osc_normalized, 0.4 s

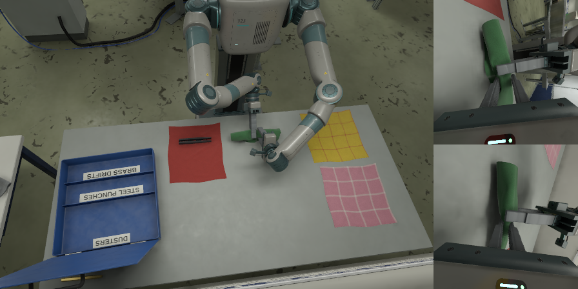R 510 -20 923, 74 -1 -67, 67 0 74, 15. L 505 16 928, -82 0 -57, -57 0 82, 32. Base. Camera 1103 -310 2045, -45 9 -89, 12 99 4

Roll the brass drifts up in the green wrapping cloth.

[0.006, 0.003, 0.004, 0.005, 0.021, 0.003, 0.88, 0.058, 0.012, 0.042, 0.006, -0.012, 0.000, 0.45, 0.000, 0.000, 0.000]
